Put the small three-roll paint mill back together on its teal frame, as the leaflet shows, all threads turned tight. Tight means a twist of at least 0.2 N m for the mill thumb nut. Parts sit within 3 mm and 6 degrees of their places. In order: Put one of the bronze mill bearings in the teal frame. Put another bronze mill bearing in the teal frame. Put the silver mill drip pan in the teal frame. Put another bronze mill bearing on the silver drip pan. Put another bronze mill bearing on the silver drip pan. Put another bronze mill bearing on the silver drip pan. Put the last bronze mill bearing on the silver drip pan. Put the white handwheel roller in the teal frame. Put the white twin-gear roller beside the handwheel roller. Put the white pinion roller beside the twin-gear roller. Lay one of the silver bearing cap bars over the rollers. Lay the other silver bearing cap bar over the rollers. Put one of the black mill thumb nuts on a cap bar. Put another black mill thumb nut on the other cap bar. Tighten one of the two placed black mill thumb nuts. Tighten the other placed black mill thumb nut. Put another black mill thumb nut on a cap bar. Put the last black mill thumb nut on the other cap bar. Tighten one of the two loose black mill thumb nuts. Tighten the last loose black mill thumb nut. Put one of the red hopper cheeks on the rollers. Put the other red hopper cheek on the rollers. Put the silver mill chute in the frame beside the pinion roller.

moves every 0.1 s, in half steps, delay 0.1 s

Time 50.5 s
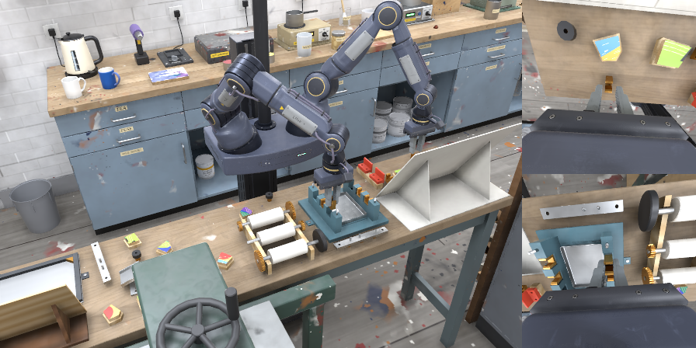C534 R547716521500600500407500462014e484615545 L641729613500600500408500462024e605603635

R498526502 L498532502
R496526499 L498522500
R498526500 L498510500
R498526502
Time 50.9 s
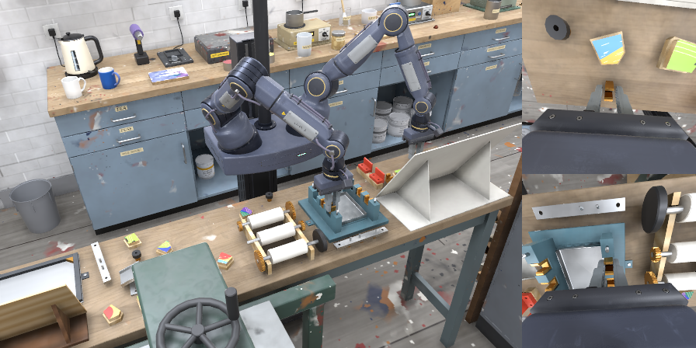C534 R547721521500600500407500462014e486618544 L641736613500600500408500461024e609608632

R498518502 L498498502
R498510502
R498504502
hold
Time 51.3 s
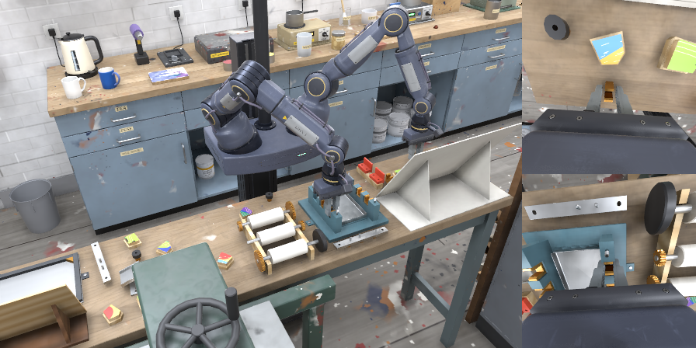C534 R547725521500600500407500462014e488620543 L641736613500600500408500461024e609608632

hold
R498502502500500500510 L498498500500500500476
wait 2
L498498502
hold
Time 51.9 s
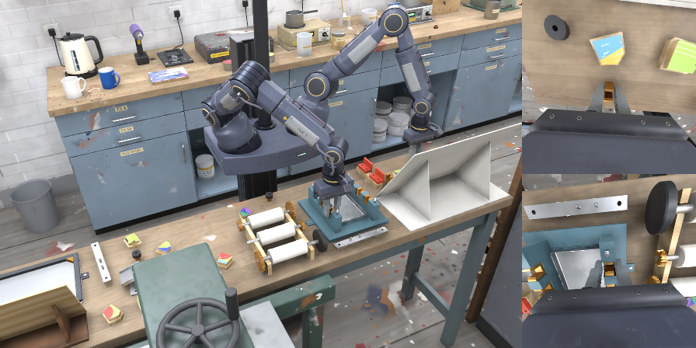C534 R547725521500600500407500462024e488620543 L641736612500600500408500461015e609608632

hold
hold
hold
R496474499 L496470499
R491452495500496500535 L494440497
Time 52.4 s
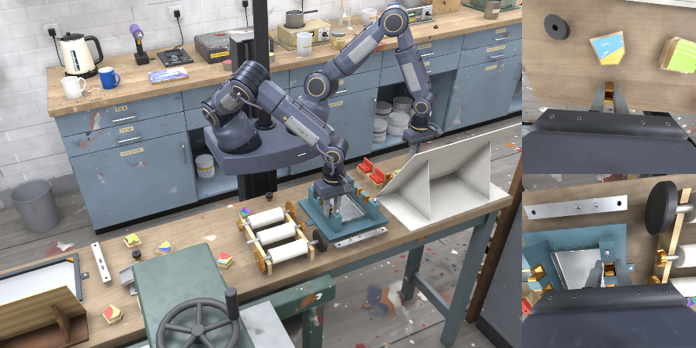C534 R547725521500600500407500462024e488620543 L641736613500600500408500461014e609608632

R473452478500476498500 L481414489
R455470459500456500500 L465406477
R447484448500438500500 L446420458
R445490448500426500500e444516470 L429442443
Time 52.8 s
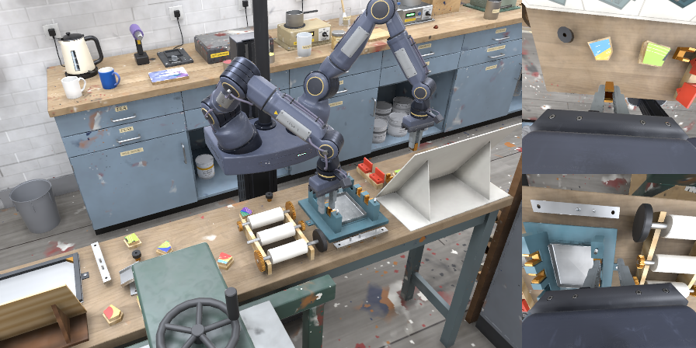C534 R541717515500600500417500444037e481617542 L636719609500600500408500461014e599599637

R443492445500422500500 L416466435
R445492448500422500500 L413480433
R445492448500420500500 L411490430
R445494448500422500500 L411494428
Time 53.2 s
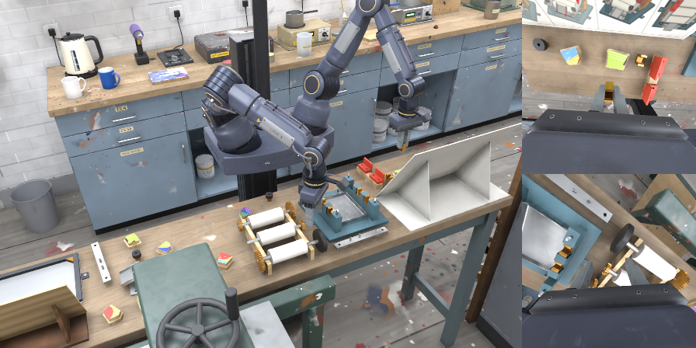C534 R530715504500600500460500408059e470620537 L620712595500600500408500461014e591594637

R443496447500420500500 L409494428500502500500
R445498448500422500500 L409494428e495504465
R447498450500430500500 L413494431
R450502452500440500500 L413494431
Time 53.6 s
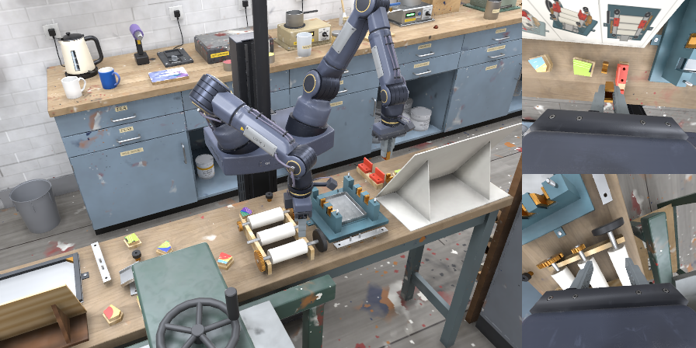C534 R519715492500600501515500401059e460624533 L601711580500600501407501462014e589593631

R457508461500462500500 L413494431
R466514471500482500500 L413496431
R480510483 L413498431
R491504495 L416502435
